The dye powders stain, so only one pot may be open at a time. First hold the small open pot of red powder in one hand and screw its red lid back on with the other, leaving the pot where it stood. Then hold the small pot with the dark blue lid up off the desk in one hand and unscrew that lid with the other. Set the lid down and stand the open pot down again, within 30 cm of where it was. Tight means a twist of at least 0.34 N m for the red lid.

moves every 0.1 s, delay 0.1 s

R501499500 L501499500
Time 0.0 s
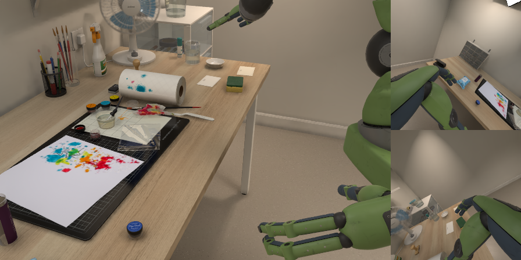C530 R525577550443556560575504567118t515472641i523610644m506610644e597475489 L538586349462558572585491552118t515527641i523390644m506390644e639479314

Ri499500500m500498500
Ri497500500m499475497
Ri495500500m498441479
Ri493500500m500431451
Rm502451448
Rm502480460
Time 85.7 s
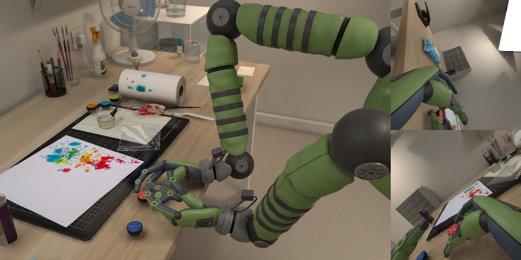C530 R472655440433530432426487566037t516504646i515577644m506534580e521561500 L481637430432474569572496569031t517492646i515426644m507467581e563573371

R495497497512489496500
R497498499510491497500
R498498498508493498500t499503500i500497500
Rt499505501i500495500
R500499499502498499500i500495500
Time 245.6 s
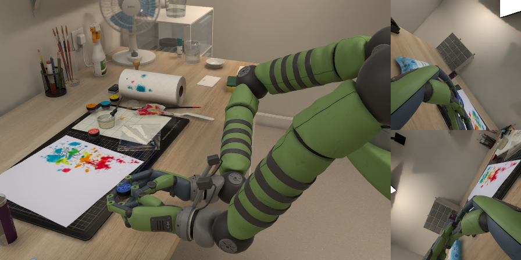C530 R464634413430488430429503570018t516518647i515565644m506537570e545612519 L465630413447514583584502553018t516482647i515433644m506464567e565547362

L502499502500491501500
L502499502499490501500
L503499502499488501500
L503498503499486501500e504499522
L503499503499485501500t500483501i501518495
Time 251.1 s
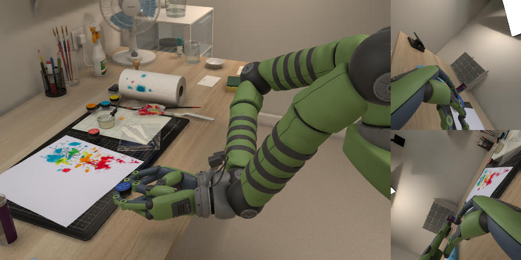C530 R469635420430489430429503570036t516503645i515574644m506535579e548611523 L465630414419515557558506581018t517481647i515433644m506463566e567547377

R520485556510500493500t499504501
R508479563514500490500t499503500m500499501 L502500499i501505499m500501502
R497476564517500488500 L502503499500500499500
R486480562518500487500 L503509498499499498500e500505505
R476484558519501486500 L504515498499499497500
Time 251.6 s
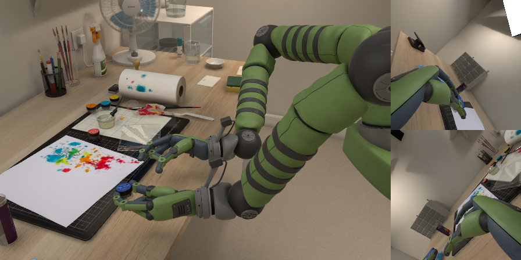C530 R474630444430509429429500571033t516506646i515574644m506535580e559588541 L465630414419515557558506581018t517482647i515433644m506464567e567547376

R468490554520501485500e504416503 L506521498498499496500
R463492552521501485500e498419493 L507525497497499495500
R462493549520500485500 L508527497497499495500
R463493547519500486500 L507527497497499495500
R463494546519501486500 L507526497498499495500
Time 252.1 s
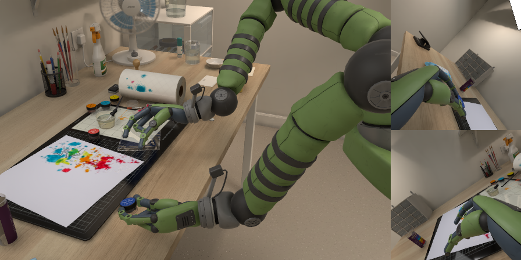C530 R461629467435543437429495570033t516507646i515574644m506535580e561552543 L467640413419522555557505582018t517482647i515433644m506464567e567551378

R463495547520501486500 L507525497498498495500
R461495548520501486500 L506521497498499496500
R461495549520501486500 L505516498498499497500
R463498548518501487500 L503510498
R466504547516501489500
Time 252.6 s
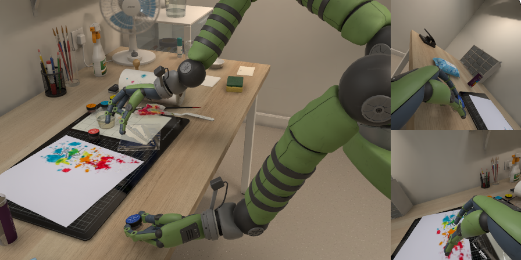C530 R445629488446570453428491569032t516507646i515574644m506534580e555530531 L469651412420529553556504583018t517482647i515433644m506464567e566556379

R469512546513501491500e478500479
R471518545511501492500e478512485
R473521544510500493500e477518488
R474522542509500494500
R478520537508500496500
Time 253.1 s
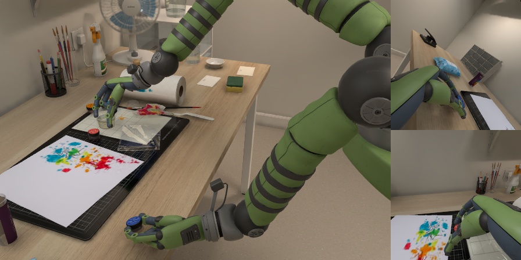C530 R432636508456584467427489567032t516507646i515574644m506534580e546528522 L469651412420529552556504583018t517482647i515433644m506464567e566557379

R483515528506501497500 L502499500
R490509518504501498500
R496503509
R500501504 L501498500500500500500
hold
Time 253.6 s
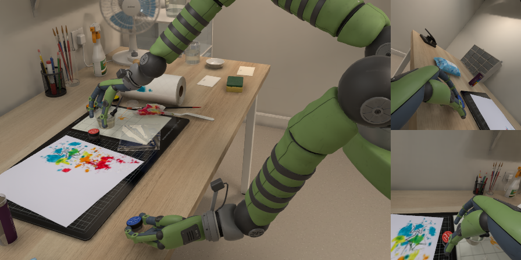C530 R426642518460587473427487567032t516507646i515574644m506534580e540534518 L469651412420529552556504583018t517482647i515433644m506464567e566557379

hold
L501499499
R501498499
hold
hold
L501499499
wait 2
R500500499 L501502500501498502500
R499503498 L502504500502497504500t499496500m501501502
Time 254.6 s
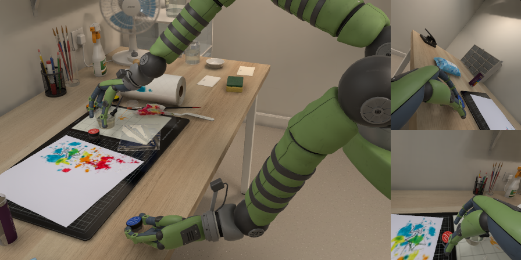C530 R426642518460587473427487567032t516507646i515574644m506534580e540534518 L469651412420529552556504583018t517482647i515433644m506464567e566556379

R498508497 L502508501504495507500
R496513496 L503510501505493509500
R495517495 L502510501505493509500m500501502
R493519494 L502508501505494508500t499498500i500504499
R494517494 L501504500t500499500i500501500m500500501
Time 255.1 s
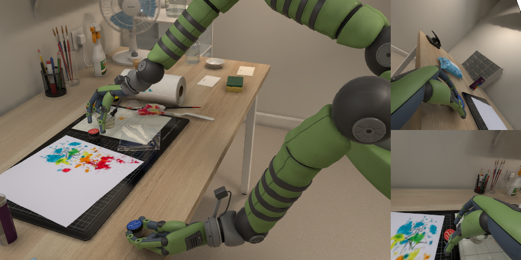C530 R424647517460587473427487567032t516507646i515574644m506534580e538538518 L469655412414518547548505587018t517482647i515433644m507465568e566565381

R495514495 L502501500502498503500t500501500i500499500m500499500
R497509496 L503499498t500501500i500499500
R498505497t499503500i500497500 L505497498t499502500i500498500
Rt499505501i500494500 L510494495t499503500i500498500
L514490493t499508500i500495500m500501502
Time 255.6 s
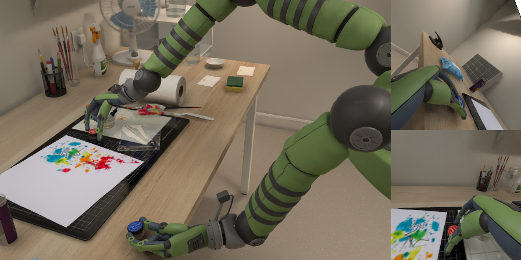C530 R422653515460587473427487567031t516508646i515572644m506535580e535543517 L470655412412514545546504589022t517484647i515430644m506464568e566569382

Rt499505500i500494500 L518486491t498507499i500497499m500499504
Ri500494500 L519482490m500502508e501476499
Ri500494500 L517484492m500500506
Rt499501500i500499499 L513487494m500504507
Rt499504500i500496498m501499500 Lm500502505
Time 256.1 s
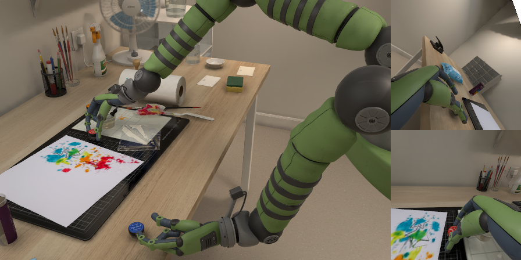C530 R422653515460587473427487567024t516511646i515565644m506535580e535544517 L476650408412514545546504589029t516490646i515427643m506465574e566561381

Rt499508501i501492497m501499496 Lm500502505
Rt499511501i501490497m500500496 Lm500500503
Ri501491498m500500496
Ri501491498m500500496 Lm500500503
Rm501500496
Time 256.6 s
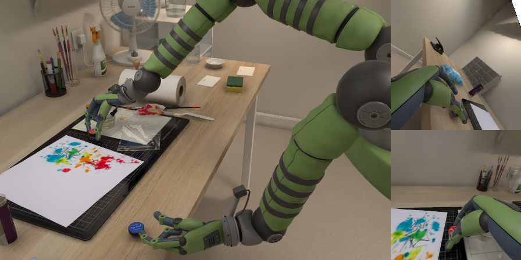C530 R422653515460587473427487567022t516513647i515564643m506535578e535543517 L478649408412514545546504589029t516491646i515427643m506466578e566559381

Rt500507501i501492498
Rt499503500i500495498m500500496
Rt499502500i500496499m500500496 L502496499501501500500t499506499i500494500
Rm500500496 L504492499504501501500t499512498i500489500
Rm500499497 L506484499508503501500t499517497i500484500
L508477500513505502500t499518498i500483500
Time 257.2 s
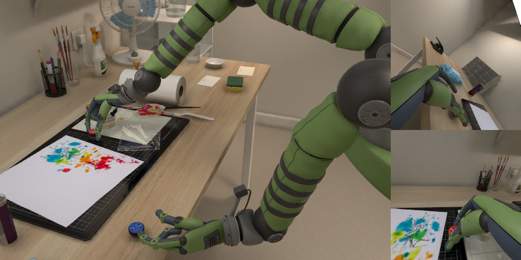C530 R422653515460587473427487567023t516513646i515565644m506536573e535543517 L478648408412513546547503588036t516495646i515422643m506466580e566558380

R502496499 L510471501517507503500t499516500i500485500
R502492498 L510469502520507504500t500509499
R503484497 L509472505521508504500t500505499
R504474494 L506478508522508504500t500505498
R507466489500499500500 L504484511522508504500
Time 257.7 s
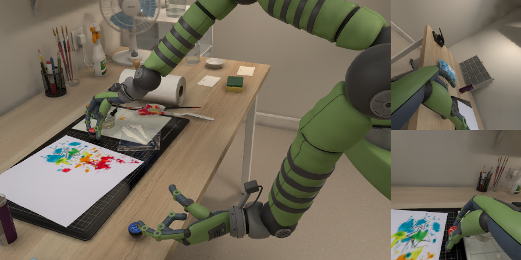C530 R422650514460587473427487567023t516512646i515565644m506535572e535542516 L482636409417496555555483582066t515516644i515402644m506466581e566550373

R513459481500498500500 L502489513522508504500
R517457475500497500500 L501490515522509504500e497510493
R521457469500497500500 L500490516523509504500t500499498
R525462465500496500500 L501490516523509504500
R529467460500496500500 L501490515522508504500
